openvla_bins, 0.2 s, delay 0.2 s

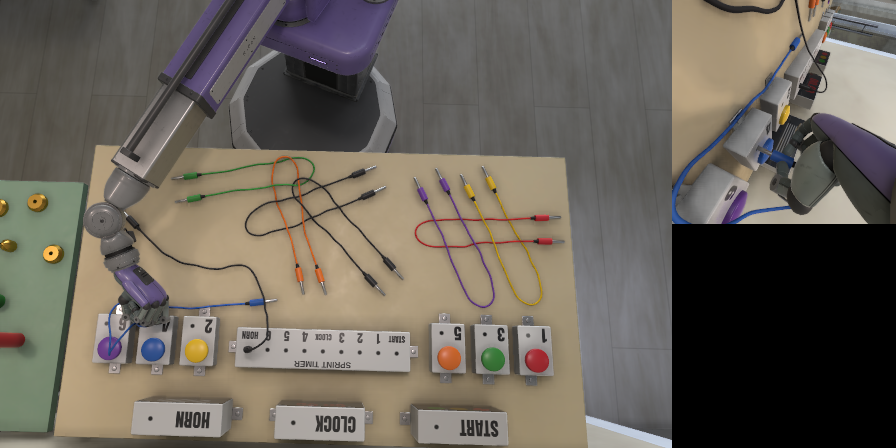R -392 210 1023, -30 93 22, 95 32 -3, 0, tips 18 36 105, 19 57 103, 7 32 69, -8 28 63, -17 31 55. Base. Camera 1120, 0 -23 -97

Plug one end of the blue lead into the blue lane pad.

128 129 132 128 128 128 0 128 128 128 128 128 128 128 128 128 128 128 128 128 128 128 128 128 128
